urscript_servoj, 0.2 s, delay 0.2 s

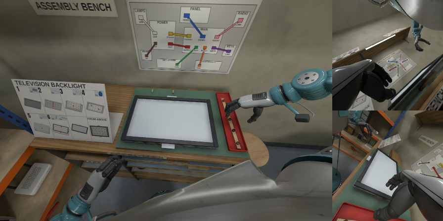R joints 23 116 -57 123 147 -23 -78, 293 -410 187, 0 0 -100, 68 73 0, 70, tips 15 4 125, 22 89 125, 4 89 125. L joints 52 54 -125 113 -105 -63 142, 301 97 112, 56 -66 -50, -32 38 -87, 18, tips 15 -31 124, 21 -64 125, 4 -63 125. Torso joints 383. Base. Head -20 52. Camera 114 -25 612, 58 -21 -79, -34 -94 0
servoj([0.3956, 2.0168, -0.9958, 2.1507, 2.5657, -0.4030, -1.3528]) # right
rq_move(69) # right
set_thumb([0.015, 0.004, 0.125]) # right
set_index([0.022, 0.089, 0.125]) # right
set_middle([0.004, 0.089, 0.125]) # right
servoj([0.9050, 0.9472, -2.1815, 1.9783, -1.8287, -1.1034, 2.4845]) # left
rq_move(208) # left
set_thumb([0.015, -0.031, 0.124]) # left
set_index([0.021, -0.064, 0.125]) # left
set_middle([0.004, -0.063, 0.125]) # left
set_torso([0.383])
set_base([0.000, 0.000, 0.0000])
set_head([-0.3476, 0.9059])

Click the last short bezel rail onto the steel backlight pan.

servoj([0.4508, 2.0434, -1.0520, 2.1721, 2.5649, -0.4038, -1.3401]) # right
set_index([0.022, 0.090, 0.125]) # right
servoj([0.9036, 0.9457, -2.1813, 1.9759, -1.8283, -1.1042, 2.4847]) # left
rq_move(209) # left
set_base([0.000, 0.000, 0.0005])
set_head([-0.3457, 0.9057])
